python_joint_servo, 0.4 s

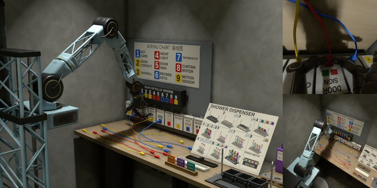R joints -2 49 6 99 22 6 -105, 862 123 71, 43 16 -89, -2 99 17, 8, tips 0 -19 156, 30 126 155, 0 13 160, -30 125 156. Torso joints 511. Base. Camera -885 -1632 700, 69 70 -18, 71 -70 0
arm.servo_j([-0.033, 0.862, 0.110, 1.721, 0.382, 0.113, -1.834])
arm.gripper.move(0.008)
arm.move_thumb(0.000, -0.019, 0.156)
arm.move_index(0.030, 0.126, 0.155)
arm.move_middle(0.000, 0.013, 0.160)
arm.move_ring(-0.030, 0.125, 0.156)
torso.move(0.511)
base.move(0.000, 0.000, 0.000)

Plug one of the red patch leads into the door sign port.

arm.servo_j([-0.037, 0.863, 0.106, 1.718, 0.384, 0.116, -1.829])
arm.gripper.move(0.013)
arm.move_thumb(0.000, -0.021, 0.156)
arm.move_index(0.030, 0.126, 0.156)
arm.move_middle(0.000, 0.015, 0.160)
arm.move_ring(-0.030, 0.124, 0.157)
